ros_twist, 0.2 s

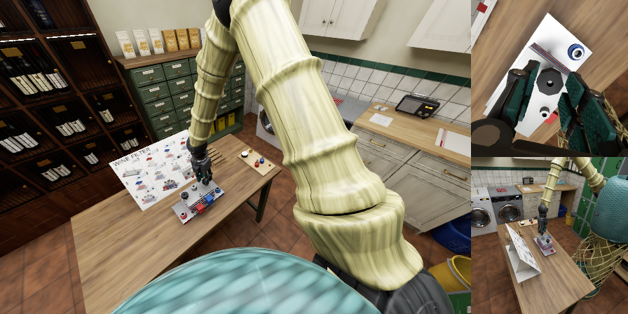R 653 -76 161, 0 0 -100, -74 -67 0, 36. Base. Camera 126 -31 812, 66 -27 -70, -38 -92 0

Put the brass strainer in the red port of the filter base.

twist: {linear: {x: 0.008, y: -0.056, z: 0.113}, angular: {x: 0.01, y: -0.01, z: -0.02}}
gripper: {position: 0.041}
cmd_vel: {linear: {x: 0.000, y: 0.000}, angular: {z: 0.00}}
